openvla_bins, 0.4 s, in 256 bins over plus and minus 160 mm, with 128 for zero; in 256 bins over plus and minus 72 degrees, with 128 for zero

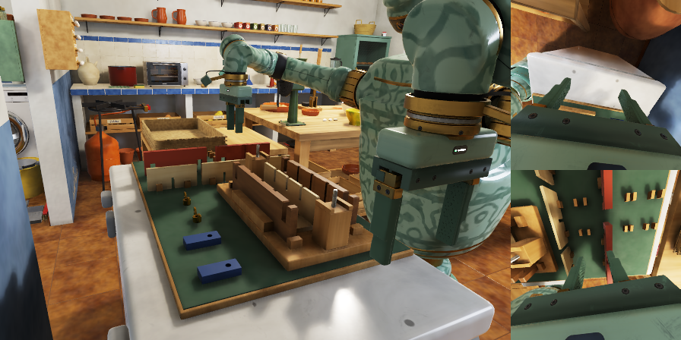R -61 -126 989, -4 95 32, -53 -28 80, 40. L 172 75 359, -3 95 32, -91 11 -40, 88. Base. Camera 347, 4 -95 -32

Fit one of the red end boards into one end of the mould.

119 143 153 128 139 132 93 128 128 128 128 128 128 204 128 128 128
